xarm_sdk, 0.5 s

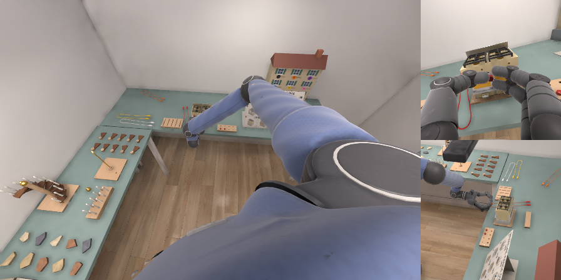R 885 -379 122, 80 -58 -16, -60 -75 -29, 3, tips 0 -14 159, 15 10 159, -15 13 161. Base. Camera 124 -43 935, 53 -29 -80, -49 -87 0
arm.set_servo_cartesian([885.5, -379.1, 121.8, -119.3, -70.8, -97.9])
arm.set_gripper_position(19)
arm.move_thumb(0.0, -14.2, 159.1)
arm.move_index(15.2, 10.1, 159.3)
arm.move_middle(-15.2, 13.1, 160.9)
base.move(0.0, 0.0, 0.0)

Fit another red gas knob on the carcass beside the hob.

arm.set_servo_cartesian([908.8, -369.6, 124.5, -94.5, -73.7, -120.4])
arm.set_gripper_position(0)
arm.move_thumb(0.0, -12.4, 157.9)
arm.move_index(15.2, 10.8, 159.2)
arm.move_middle(-15.2, 10.7, 159.5)
base.move(-0.2, 0.0, 0.0)
